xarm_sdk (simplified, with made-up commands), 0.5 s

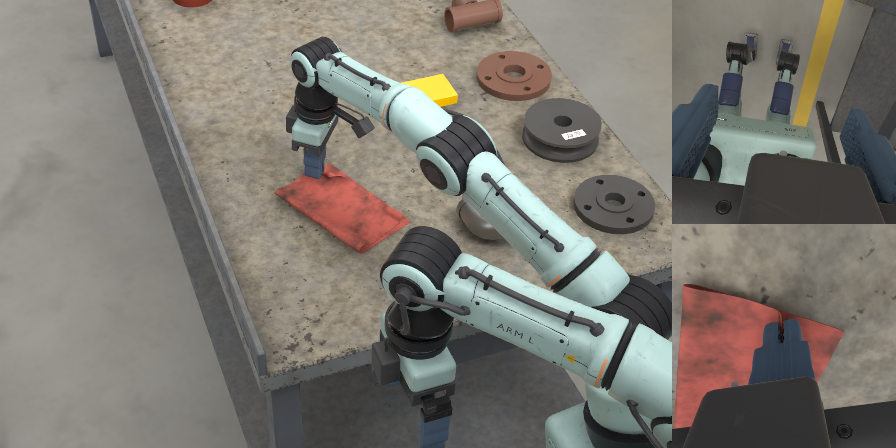R 193 -730 886, 3 -6 -100, -61 -79 3, 3. L 293 -51 1111, 0 0 -100, 0 -100 0, 94. Camera 610 645 2115, -23 -69 -69, -95 32 -1
right.set_servo_cartesian([192.8, -730.0, 886.4, 178.3, -3.2, -37.7])
right.set_gripper_position(23)
left.set_servo_cartesian([293.1, -50.9, 1110.7, 180.0, 0.0, 0.0])
left.set_gripper_position(850)

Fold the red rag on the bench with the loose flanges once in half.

right.set_servo_cartesian([196.3, -705.5, 926.2, 178.3, -3.2, -37.7])
right.set_gripper_position(29)
left.set_servo_cartesian([293.0, -50.9, 1110.7, 180.0, 0.0, 0.0])
